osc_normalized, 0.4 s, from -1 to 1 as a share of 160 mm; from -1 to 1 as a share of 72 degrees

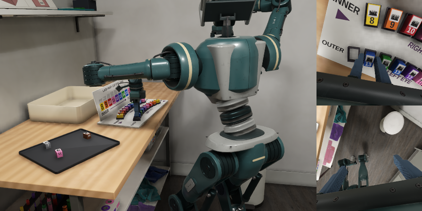R 416 -296 1136, 0 0 -100, 0 -100 0, 110. L 391 248 857, 0 0 -100, 85 -53 0, 25. Base. Camera -886 775 1314, 85 -43 -29, -46 -89 -4

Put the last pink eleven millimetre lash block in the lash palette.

[0.000, 0.000, 0.000, 0.000, 0.000, 0.000, -1.00, -0.005, 0.007, 0.073, 0.000, 0.000, 0.000, 0.54, 0.000, 0.000, 0.000]
